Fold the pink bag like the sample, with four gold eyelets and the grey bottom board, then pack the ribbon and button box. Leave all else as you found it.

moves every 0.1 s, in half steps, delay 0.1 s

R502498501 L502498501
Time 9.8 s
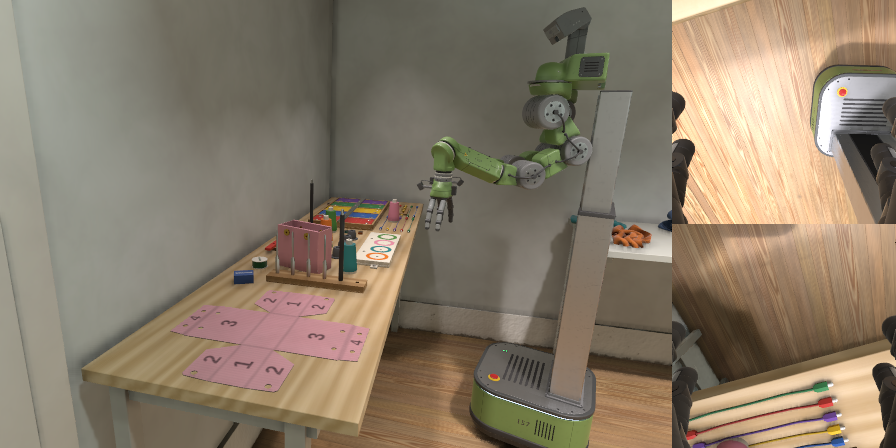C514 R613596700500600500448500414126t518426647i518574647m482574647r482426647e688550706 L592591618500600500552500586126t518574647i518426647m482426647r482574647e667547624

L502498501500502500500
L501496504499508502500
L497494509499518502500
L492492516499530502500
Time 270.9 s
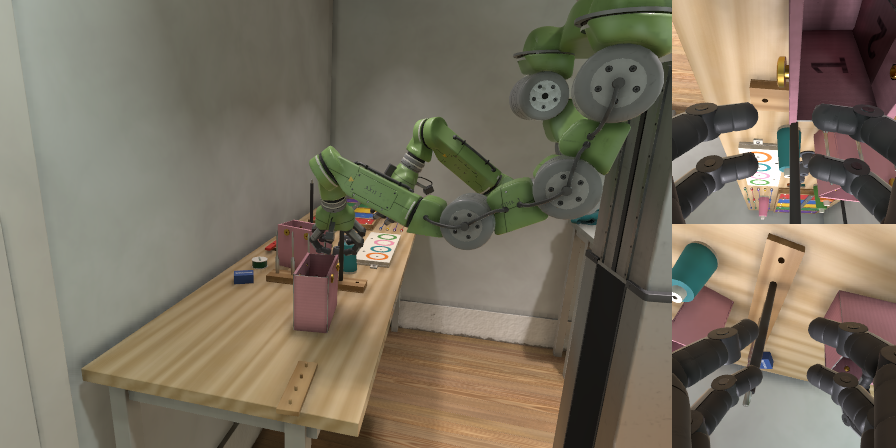C514 R531566537454588507508512401032t518476646i518524646m482524646r482476646e626550523 L503583510510587548402501519031t519524631i518477631m482476631r482524631e564548447

L494532500506492475500
L494532500508492475500
L498532499508496477500
L501528498506498481500
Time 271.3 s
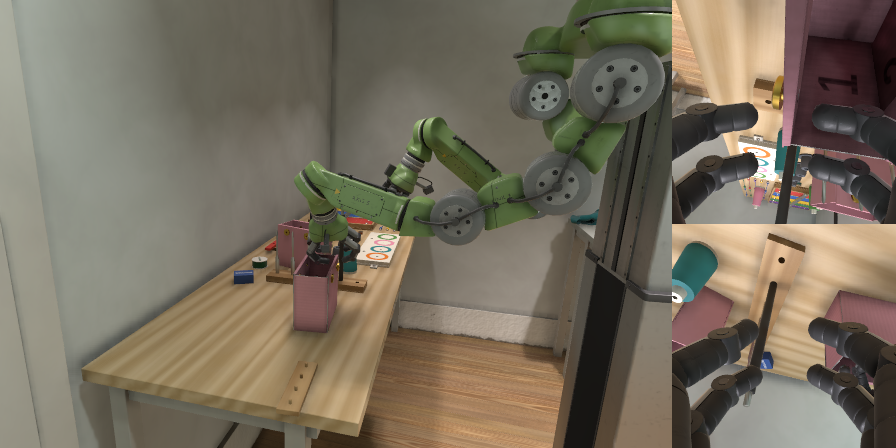C514 R531566537454588507508512401032t518476646i518524646m482524646r482476646e626550523 L501590511522583551402517514031t519524631i518477631m482476631r482524631e558545448

L501516496504498489500
hold
L503498499
hold
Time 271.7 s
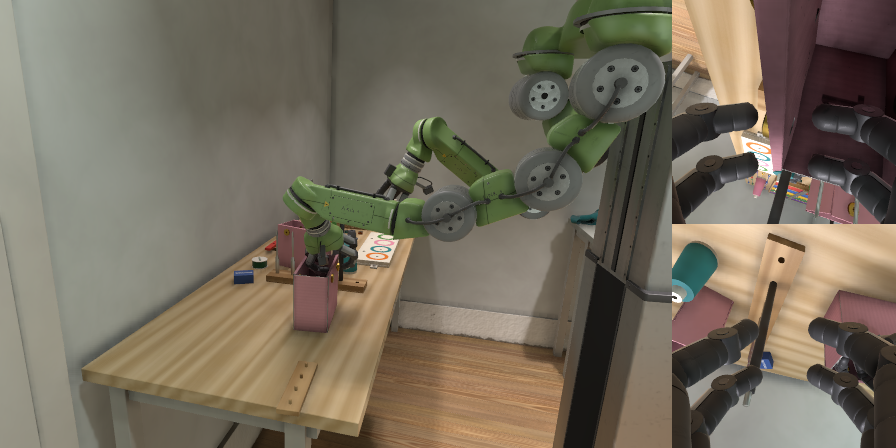C514 R531566537454588507508512401032t518476647i518524646m482524646r482476646e626550523 L501594511529579554404526513031t519524631i518477631m482476631r482524631e555544448

Lt500497500i500503500m500503500r500497500
Lt500495500i500505500m500505500r500495500
Li500505500m500505500r500495500
Lt500497500i500505500m500505500r500495500
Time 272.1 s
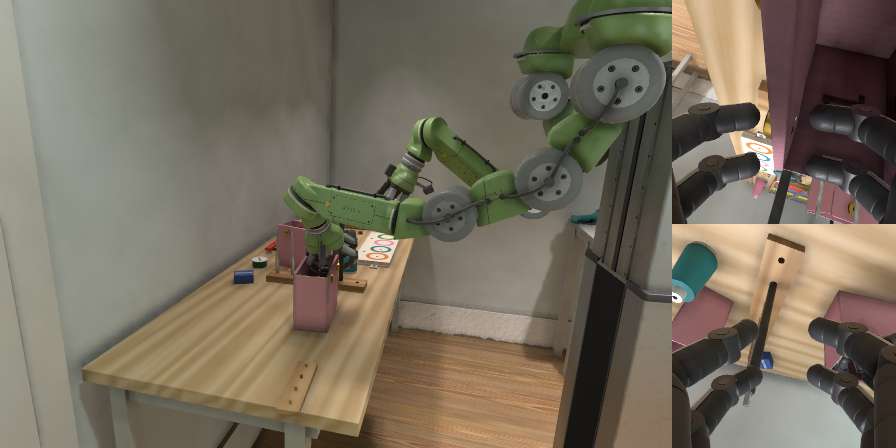C514 R531566537454588507508512401032t518476646i518524646m482524646r482476646e626550523 L501594511529579554404526513027t519521631i518479631m482478631r482522631e555544448

Lt500498500i500505500m500505500r500495500
Lt500498500i500505500m500505500r500495500
Lt500497500i500505500m500505500r500495500
Lt500496500i500505500m500505500r500495500
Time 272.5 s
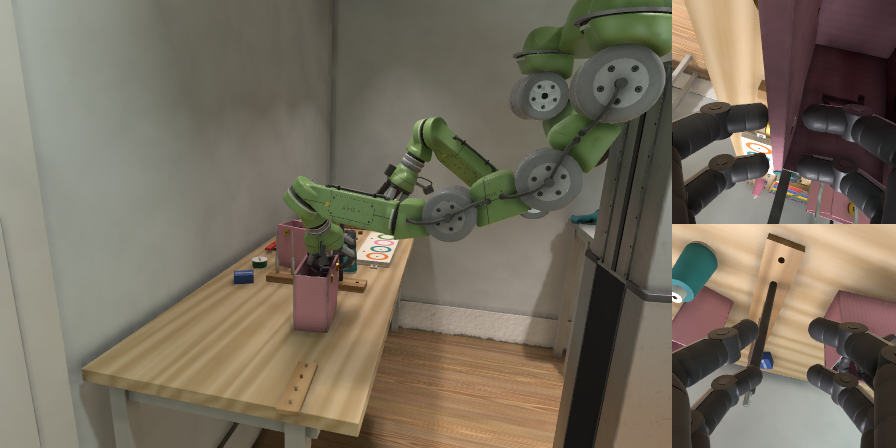C514 R531566537454588507508512401032t518476646i518524646m482524646r482476646e626550523 L501594511528579554404526513017t519518631i518485631m482484631r482516631e555544448

Lt500496500i500505500m500505500r500495500
Lt500501499i500501500m500505500r500495500
Li500500499m500500499r500495500
Lm500499499r500495500
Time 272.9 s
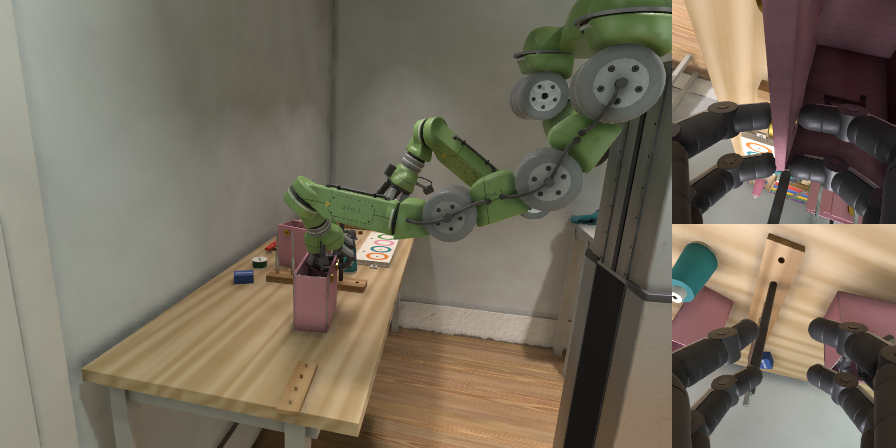C514 R531566537454588507508512401032t518476646i518524646m482524646r482476646e626550523 L501594511528579554404525513013t519516632i518487632m482488631r482511631e555544448

Lt500493497i500510495m500509495r500492495
Lt500482490i500525483m500525483r500478483
Lt500475482i500534469m500535468r500469468
Lt500473478i500536464m500536464r500466463
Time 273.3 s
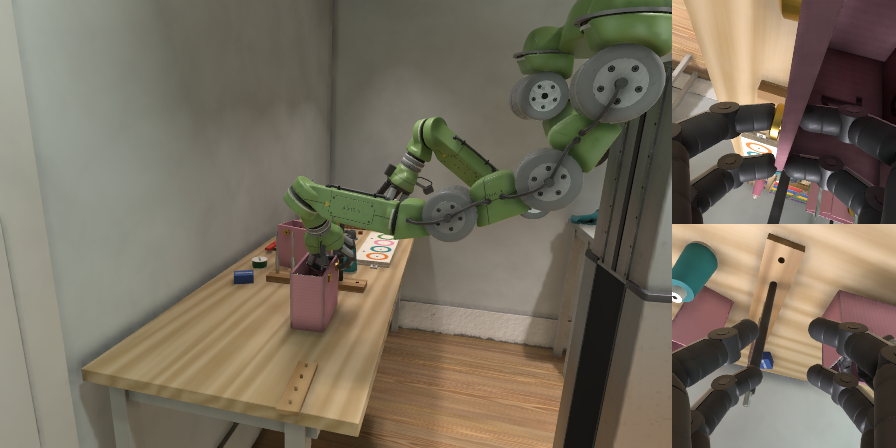C514 R531566537454588507508512401032t518476647i518524646m482524646r482476646e626550523 L501594511528579554404525513010t519515630i518489630m482489630r482508631e555544448

Lt500476480m500536466
Lt501478481i500536462r500465465
hold
hold
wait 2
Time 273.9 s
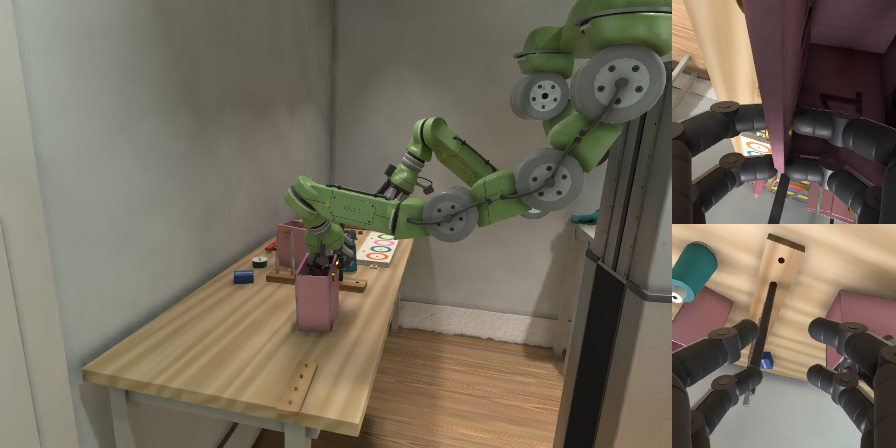C514 R531566537454588507508512401032t518476646i518524646m482524646r482476646e626550523 L501593511528579554404525513006t518511628i518489631m482489630r482509630e555544447

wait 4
Lt501488492i500523483m500522485r500478485
Lt500500501i500501500m500501500r500499500
Lt500501500i500500501m500500501r500500501
Lt500501499i500498500m500499500r500501500
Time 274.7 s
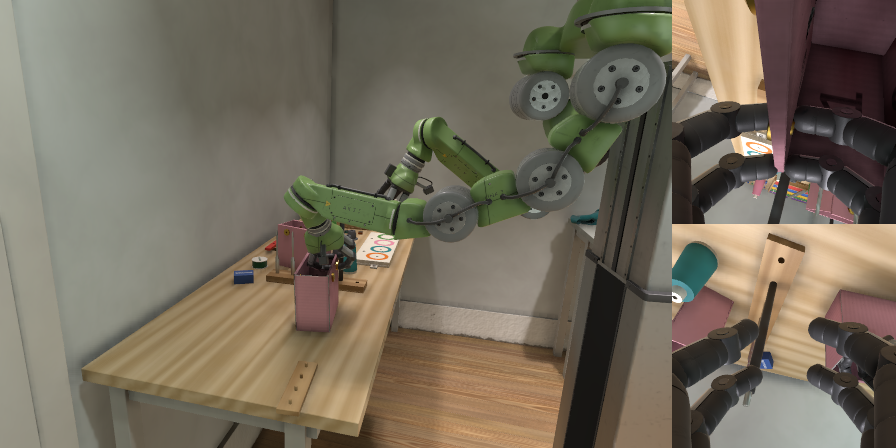C514 R531566537454588507508512401032t518476646i518524646m482524646r482476646e626550523 L501594510528579554404525513008t518513630i518489631m482489630r482509630e555544447

Lt500501498i500498499m500499499r500502499
Lt500502498i500498499m500498499r500503499
Lt500507500i500492499m500492500r500510500
Lt500512501i500489499m500487500r500513501
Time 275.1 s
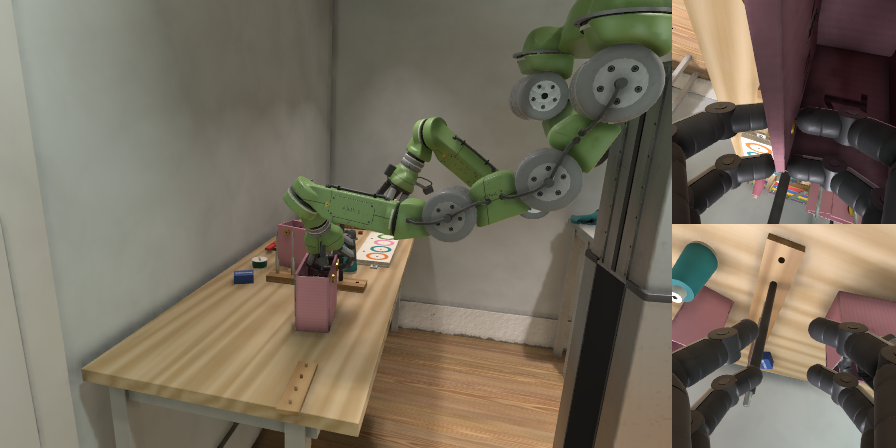C514 R531566537454588507508512401032t518476646i518524646m482524646r482476646e626550523 L501594511528579554404526513013t518515628i518486631m482486630r482511630e555544448

Lt500508502m500491501r500511501
Li500495500m500495500
Lr500503500
Lt501500500
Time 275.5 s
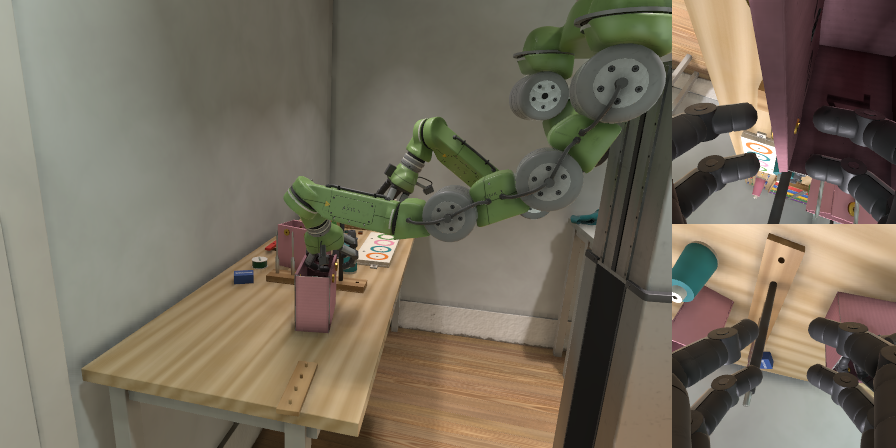C514 R531566537454588507508512401032t518476646i518524646m482524646r482476646e626550523 L501594511528579554404526513033t518524630i518476630m482476630r482523631e555544448

hold
hold
L503492499498500506500
L503478499496502513500
L504466499493502521500
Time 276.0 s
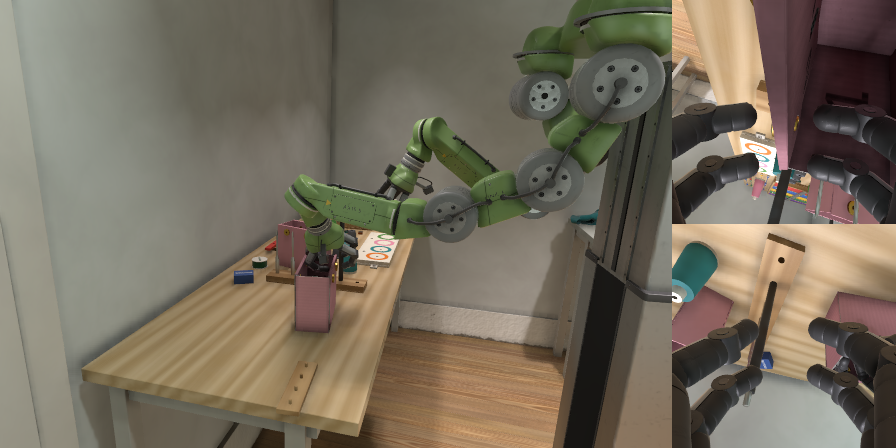C514 R531566537454588507508512401032t518476646i518524646m482524646r482476646e626550523 L501593511526581553404523513033t519524630i518476631m482476630r482524631e556544448

L506464502494502525500
L506466500494502525500
L504466499494502525500
L504472499494500519500
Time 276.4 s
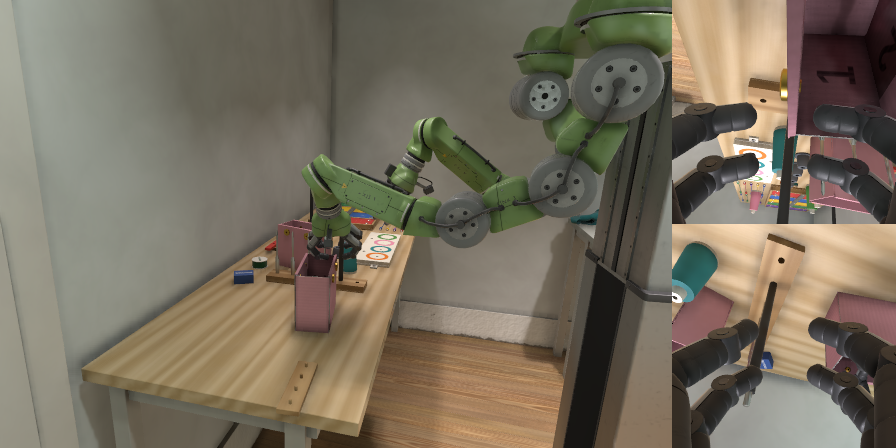C514 R531566537454588507508512401032t518476646i518524646m482524646r482476646e626550523 L501586511512586549401506514033t519524630i518476631m482476630r482524631e562547447

L503486499497500509500
hold
hold
hold
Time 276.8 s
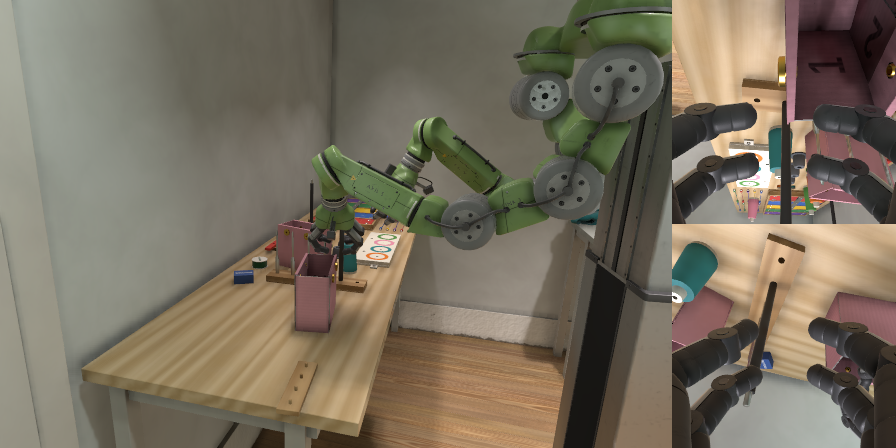C514 R531566537454588507508512401032t518476646i518524646m482524646r482476646e626550523 L501583511506588547401500514033t519524630i518476631m482476630r482524631e564548448

L500480500491500501500t500505500i500494500m500494500r500506500
L497464495482502503500t500510503i500489504m500489504r500511504
L490464465476502503500t500512509i500484512m500484512r500516512
L486478428472502503500t500517515i500485514m500485514r500515514
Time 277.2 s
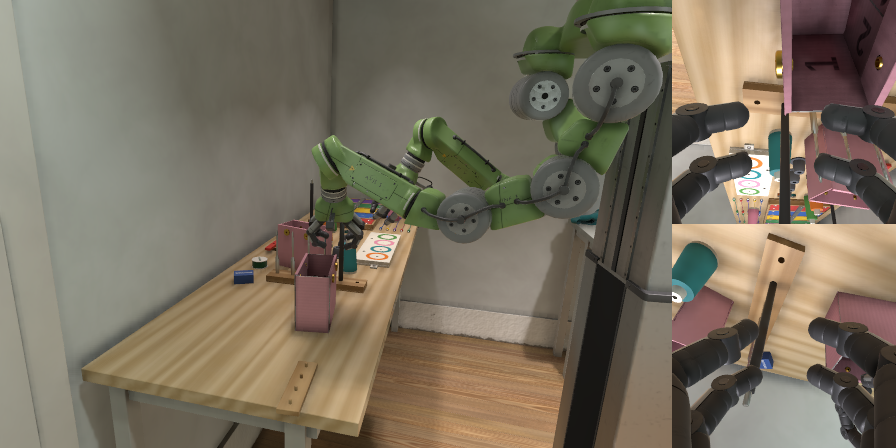C514 R531566537454588507508512401032t518476646i518524646m482524646r482476646e626550523 L501579509505591540401500515047t519531632i518469633m482469633r482531633e563545450

L481488403469502504500t500517512i500482511m500482511r500518511
Re498498499 L479494392471502505500t500514506i500487505m500487505r500513505e491494482
L480496388472502503500t500507502m500492502e492492480
L480498388472502503500
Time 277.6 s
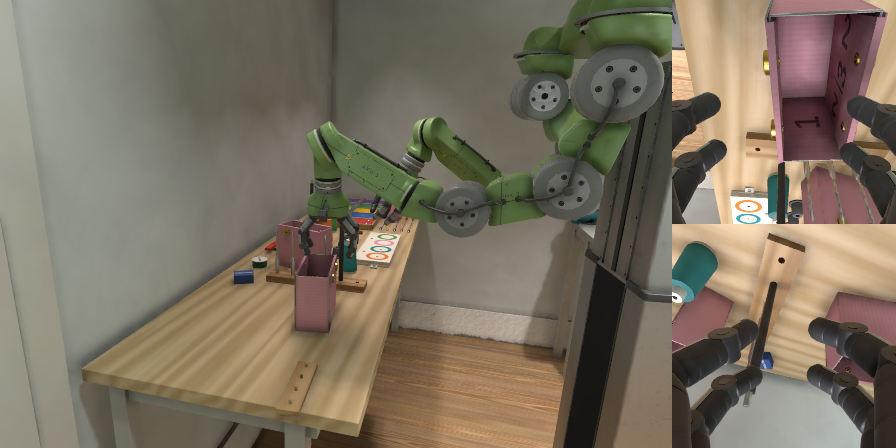C514 R531566537454588507508512401032t518476646i518524646m482524646r482476646e626550523 L496577489503598520401499516086t519551647i518449646m482449646r482551646e561542447

R503498499 L480500390472502503500t500502500i500499500
L483504391476502503500
L484506389485502501500
L485514387491500501500
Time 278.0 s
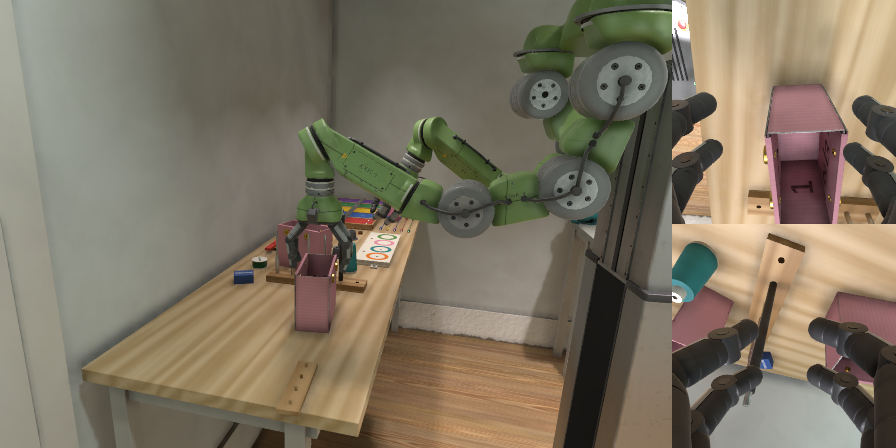C514 R531566537454588507508512401032t518476646i518524646m482524646r482476646e627549523 L491577466500600503401500517090t519553647i518447646m482447646r482553646e560540442

L484518389496500501500
L484518389
L484516389
L485516392
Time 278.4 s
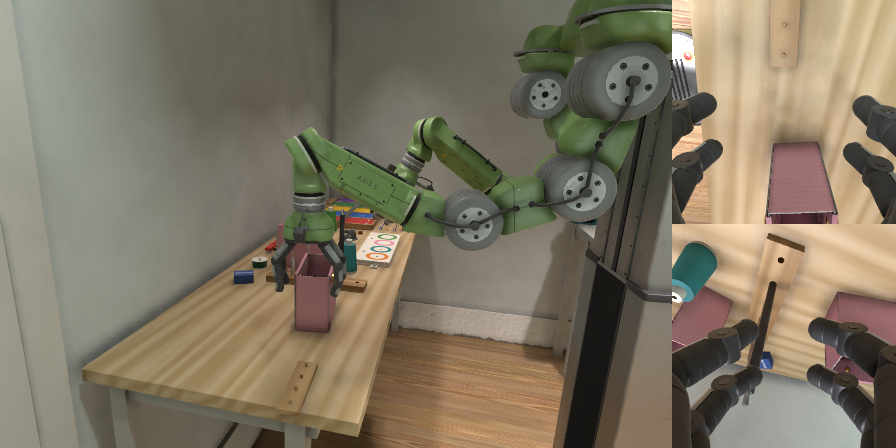C514 R531566537454588507508512401032t518476646i518524646m482524646r482476646e627549523 L487581442500600501402500517090t519553647i518447646m482447646r482553646e559543433

L485518392
L485516394
L490514410
L493510432
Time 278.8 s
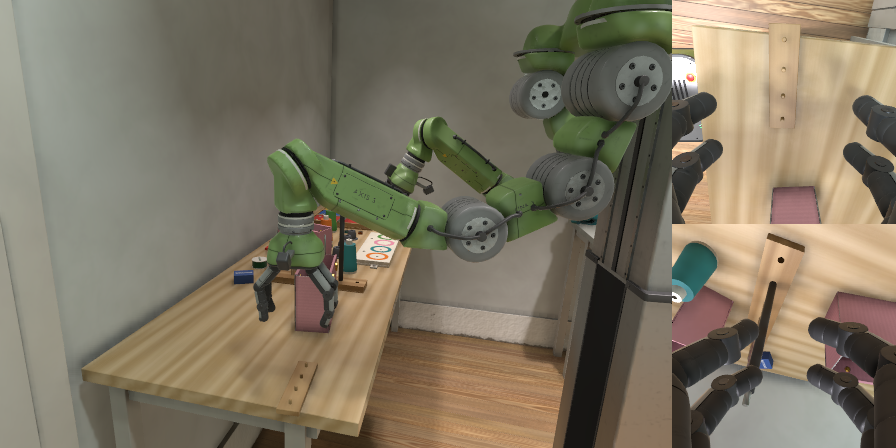C514 R531566537454588507508512401032t518476646i518524646m482524646r482476646e627549523 L483585419501600501402501517090t519553647i518447646m482447646r482553646e557545424

L497504465
hold
hold
L503498503
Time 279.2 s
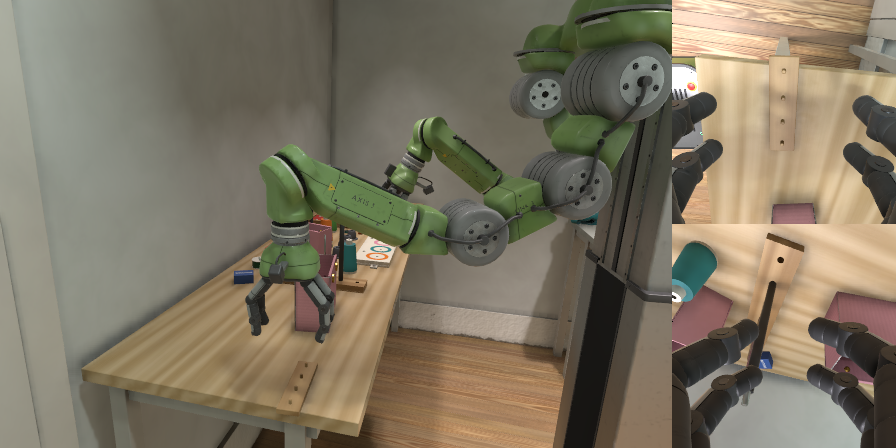C514 R531566537454588507508512401032t518476646i518524646m482524646r482476646e627549523 L482586413500600501402500517090t519553647i518447646m482447646r482553646e556545420

hold
hold
Lt500501500i500499500m500499500r500501500
Lt500506501i500494501m500494501r500506501
Lt500513501i500486501m500486501r500514501
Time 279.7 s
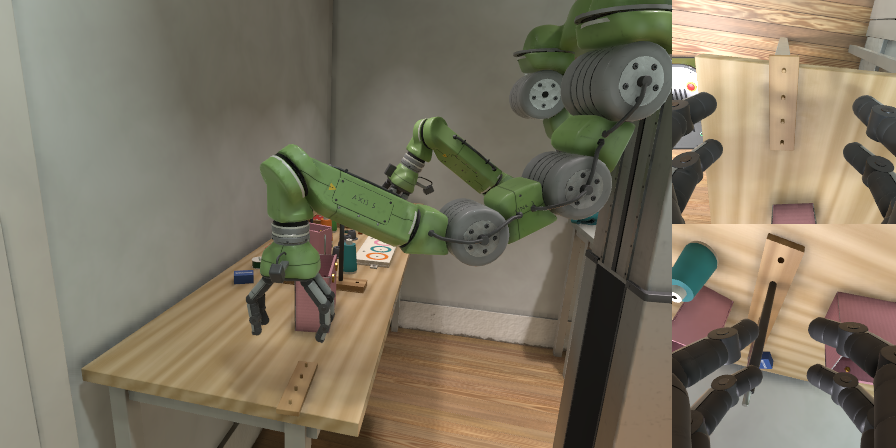C514 R531566537454588507508512401032t518476646i518524646m482524646r482476646e627549523 L482586413500600500402500517091t519553647i518447646m482447646r482553646e556545420

Lt500517500i500482500m500482500r500518500
Lt499514499i500486499m500486499r500515499
Lr500508499
hold
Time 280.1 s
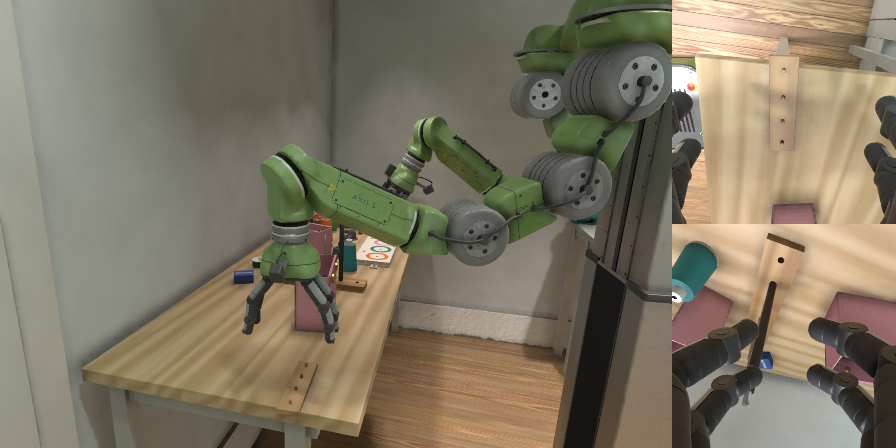C514 R531566537454588507508512401032t518476646i518524646m482524646r482476646e627549523 L482586413500600500402500517126t519571647i518429647m482429647r482571647e556545420

Li500499500
hold
L503502503t500491500i500506500m500506500r500493500
L505512510t500487500i500512500m500512500r500488500
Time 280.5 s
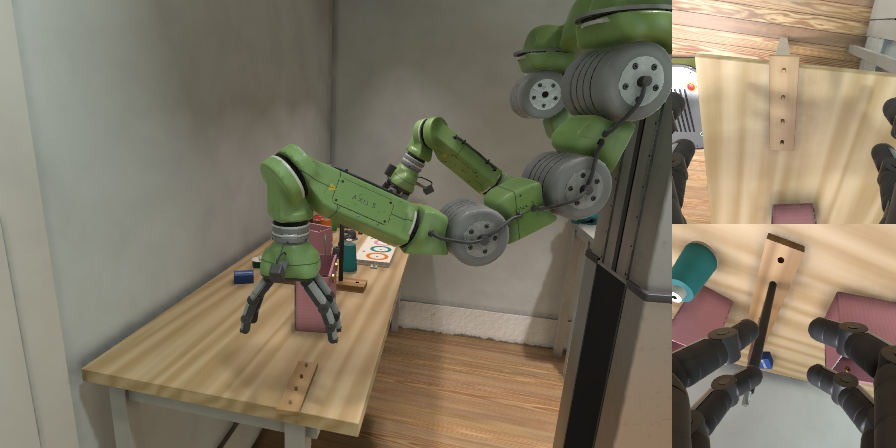C514 R531566537454588507508512401032t518476647i518524646m482524646r482476646e627549523 L482586413500600500402500517126t518574646i518426646m482426646r482574646e556545420

L506518515t500489500i500512500m500512500r500488500
L505520516t500492500i500511500m500511500r500488500
L504520514t500494500i500512500m500512500r500488500
L506522515t500495500i500512500m500512500r500488500
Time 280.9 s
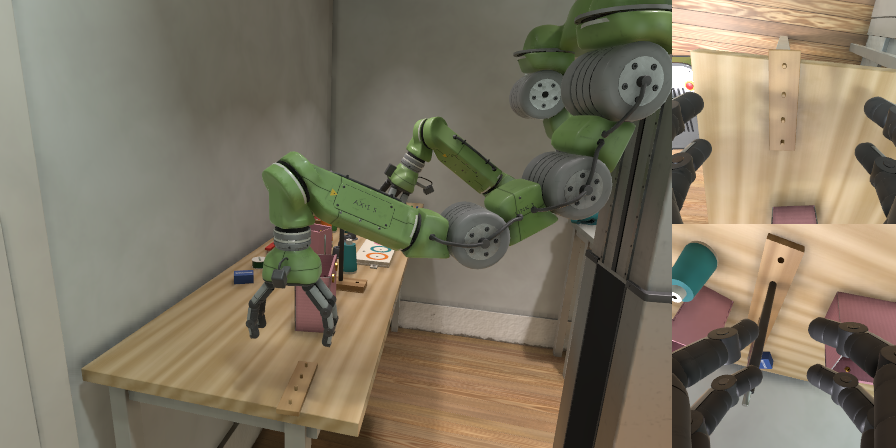C514 R531566537454588507508512401032t518476647i518524646m482524646r482476646e627549523 L483589415500600500402500517105t518560647i518439647m482440647r482560647e557547422

L505520516t500495500i500512500m500512500r500488500
L505520516t500494500i500512500m500512500r500488500
L503520516t500492500i500510500m500510500r500495500
L504520514t500491500i500505500m500505500r500495500
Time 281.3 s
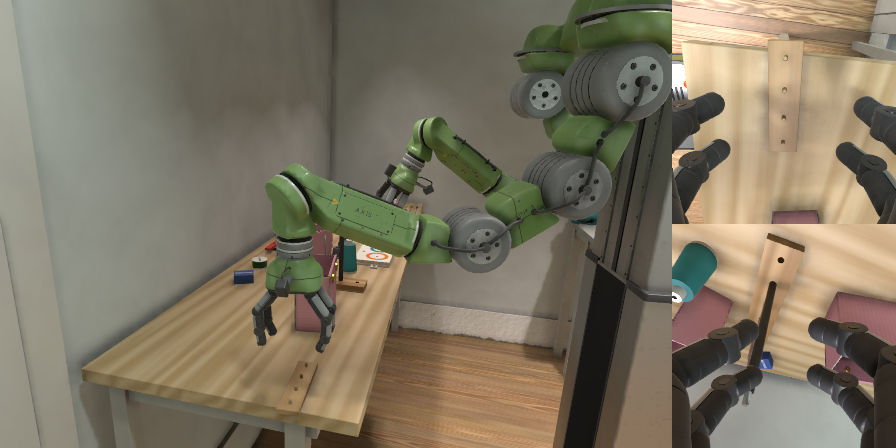C514 R531566537454588507508512401032t518476646i518524646m482524646r482476646e627549523 L483594418500600500402500517083t518553647i518454647m482454647r482545647e558549423

L506520515t500491500i500504500m500503500r500496500
L506522515t500496500i500501500m500501500r500499500
L504522514t500500499i500508499m500508499r500493499
L504522512t500499500i500501500m500501500r500498500
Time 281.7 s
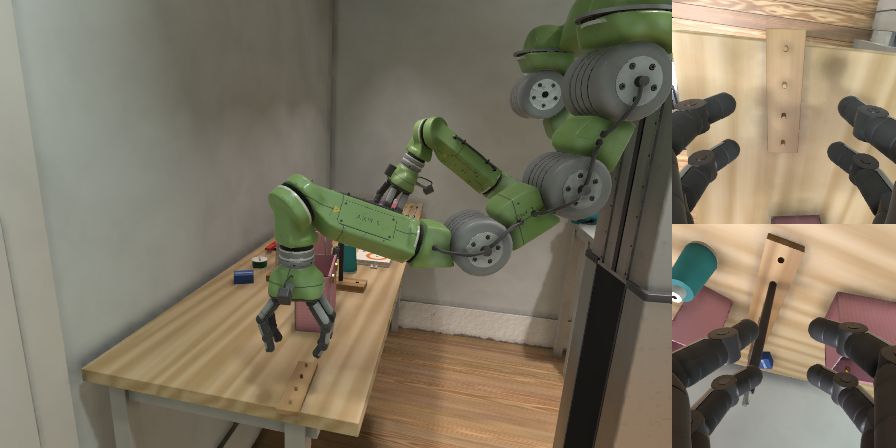C514 R531566537454588507508512401032t518476647i518524646m482524646r482476646e627549523 L484599421500600500402500517067t518543647i518460647m482460647r482541647e560551424

L503522509t500498500i500502500m500502500r500498500
L504524508t500493500i500505500m500505500r500494500
L503522505t500496500i500498500m500498500r500501500
L503522505t500498500
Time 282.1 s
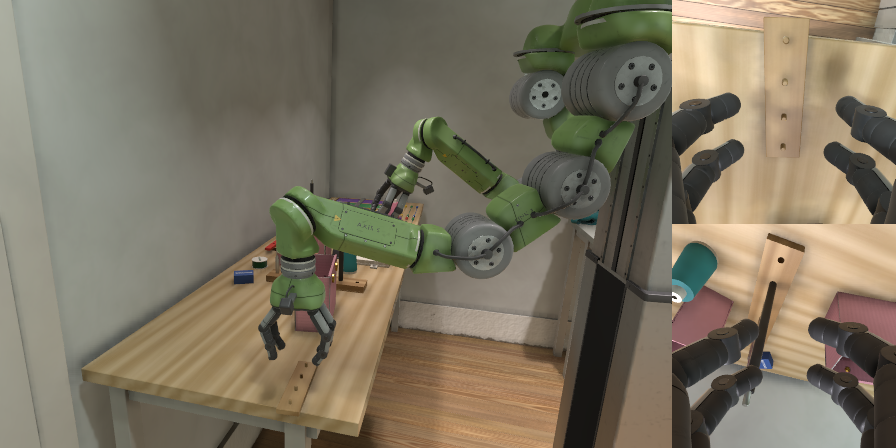C514 R531566537454588507508512401032t518476646i518524646m482524646r482476646e627549523 L484604424500600500402500517061t518541647i518464647m482464646r482537646e561553425

L503524503
L504528501
L502530501
L502530501
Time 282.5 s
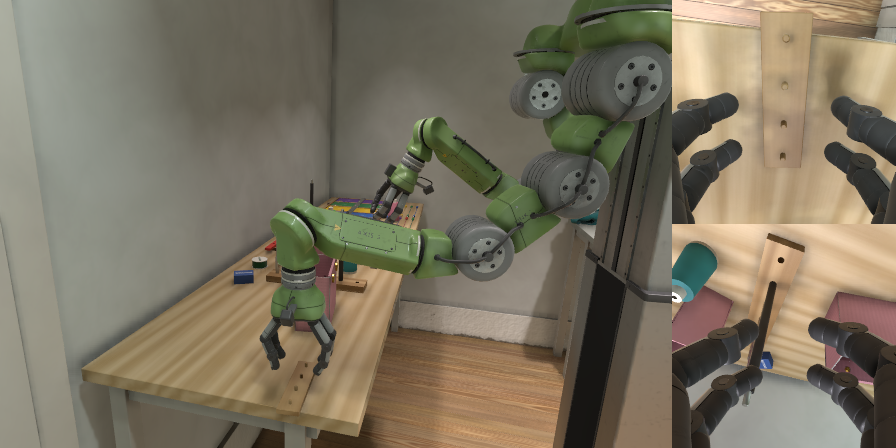C514 R531566537454588507508512401032t518476646i518524646m482524646r482476646e627549523 L485610424501600500402500517061t518539647i518461646m482461646r482539646e561554425

L502528501
L502524501
L502522501
L502524501
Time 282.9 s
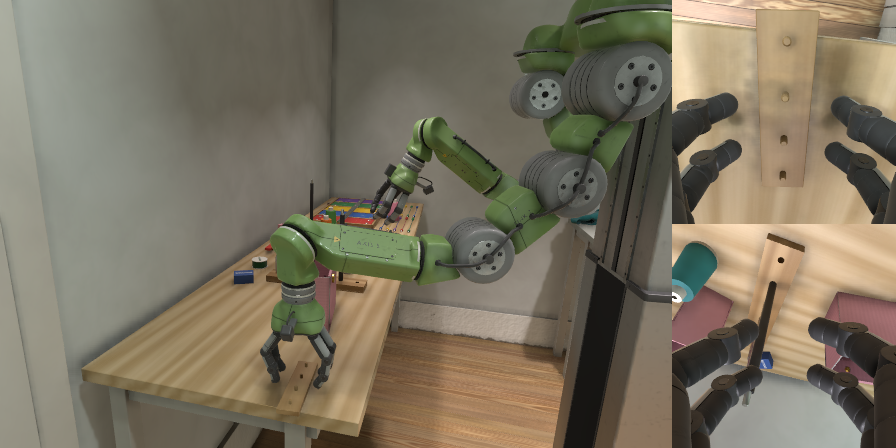C514 R531566537454588507508512401032t518476646i518524646m482524646r482476646e627549523 L484616424501600500402501517062t518539647i518461646m482461646r482539646e561555425

L502520501
hold
hold
hold
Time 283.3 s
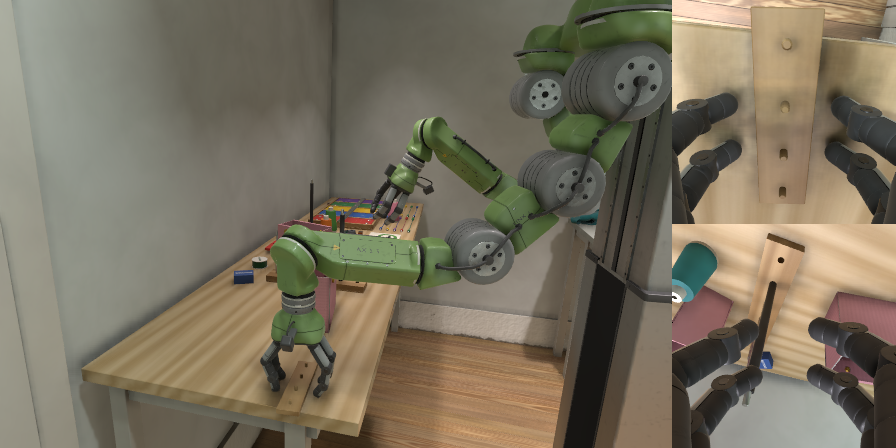C514 R531566537454588507508512401032t518476646i518524646m482524646r482476646e627549523 L484620424500600500402500517062t518539647i518461646m482461646r482539646e561555425

Lt500497500i500503500m500503500r500497500
Lt500492500i500508500m500508500r500492500
Lt500488500i500512500m500512500r500488500
Lt500488500i500512500m500512500r500488500
Lt500488500i500512500m500512500r500488500
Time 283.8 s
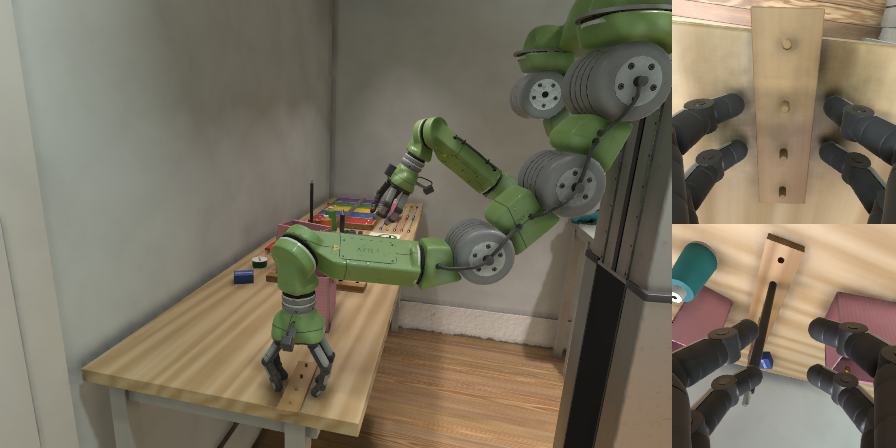C514 R531566537454588507508512401032t518476647i518524646m482524646r482476646e627549523 L484620424500600500402500517048t518531647i518468647m482468647r482532646e562555425

Lt500498500i500503500m500503500r500498500
Lt500494497i500509497m500509497r500492497
Lt500489495i500517494m500517494r500485494
Lt500486495i500520493m500519493r500481493
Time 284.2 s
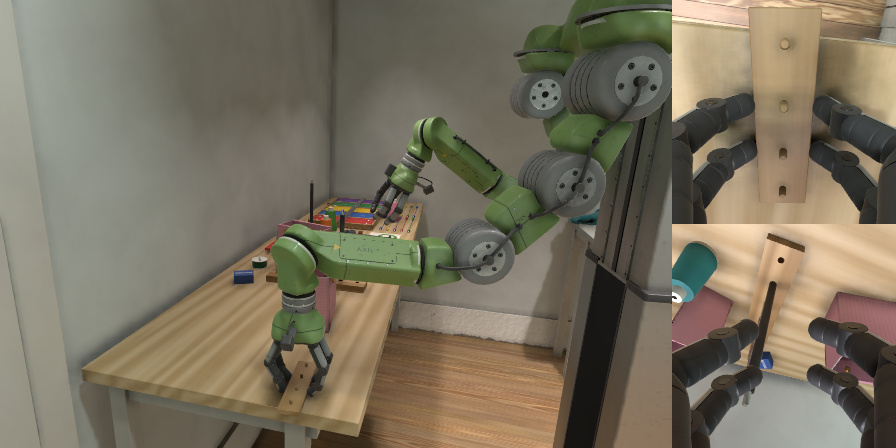C514 R531566537454588507508512401032t518476646i518524646m482524646r482476646e627549523 L484620424500600500402500517037t518526647i518473647m482474647r482526647e562555425

Li500519494m500518494r500482494
hold
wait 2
L503478499
L502454501
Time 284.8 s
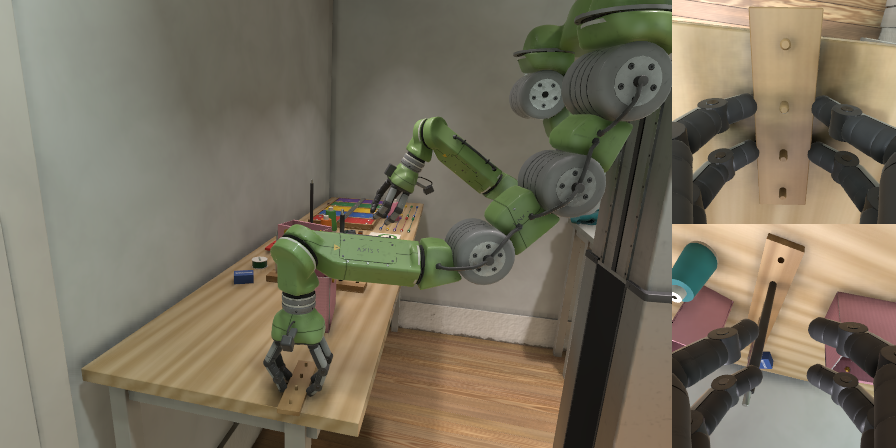C514 R531566537454588507508512401032t518476646i518524646m482524646r482476646e627549523 L485620424500600500402500517035t518525646i518474646m482475646r482525646e562555425

L502430501
L502412501
L502402501
L500396500
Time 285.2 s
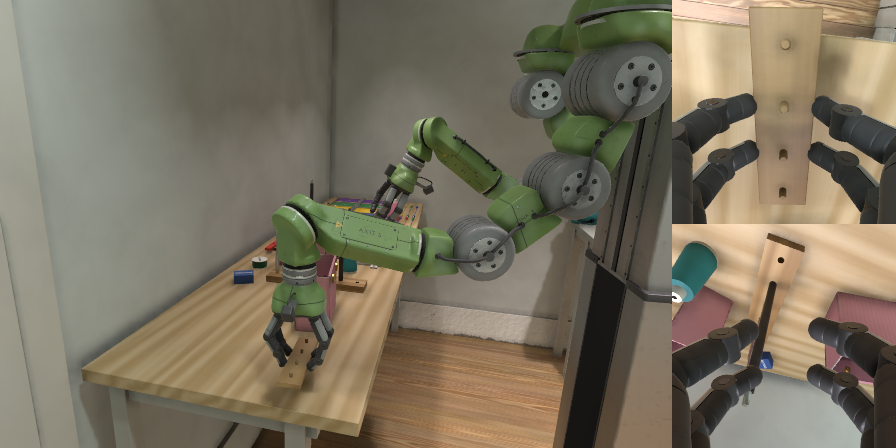C514 R531566537454588507508512401032t518476647i518524646m482524646r482476646e627549523 L484605424500600500402500517035t518525646i518474646m482475646r482525646e561554425

L502398501
L502400501
L510410509501496498500
L518424523501490498500
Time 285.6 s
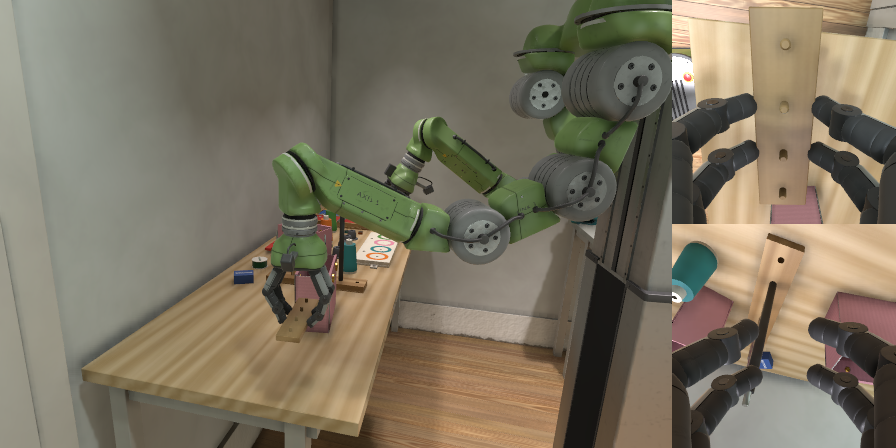C514 R531566537454588507508512401032t518476646i518524646m482524646r482476646e627549523 L485584424499600500401499517035t518525646i518474646m482475646r482525646e559546425

L533452547499480497500
L547474568498470499500
L555490581500466500500
L558494587503464499500
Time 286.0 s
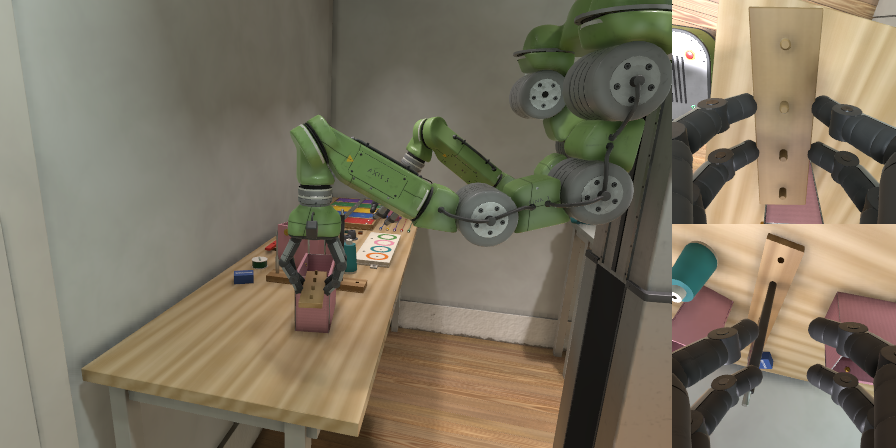C514 R531566537454588507508512401032t518476646i518524646m482524646r482476646e627549523 L492575435499600499400499500035t518525646i518474646m482475646r482525646e563540429

L558498585501464498500
L556498584501462498500
L556498584501462498500
L558498585501464498500
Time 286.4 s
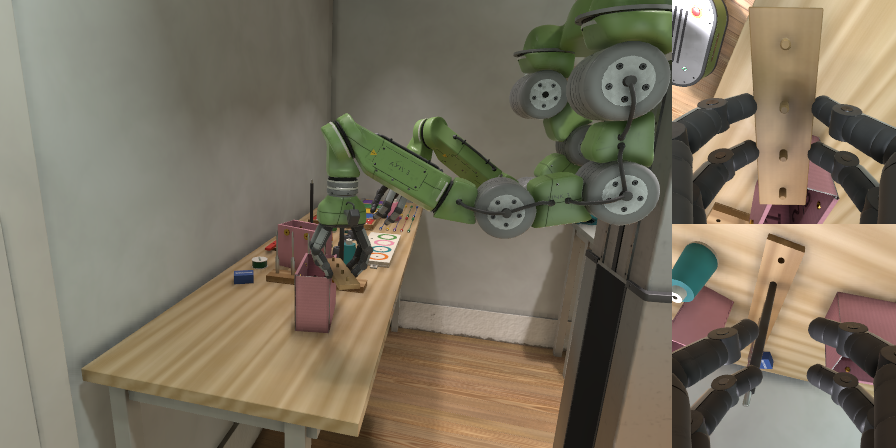C514 R531566537454588507508512401032t518476646i518524646m482524646r482476646e627549523 L504574453500600499404499474035t518525646i518474646m482475646r482525646e573538434

L558498585503464499500
L555496581503464499500
Re500502500 L548496566501470498500e525474513
L536498550500478500500
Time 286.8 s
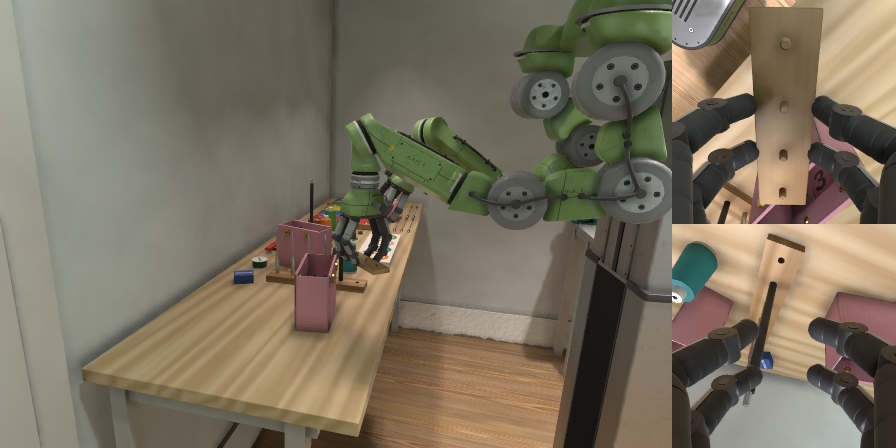C514 R531566537454588507508512401032t518476647i518524646m482524646r482476646e627549523 L516574470500600500414500450035t518525646i518474646m482475646r482525646e581535438

L520500528502488501500
hold
hold
hold
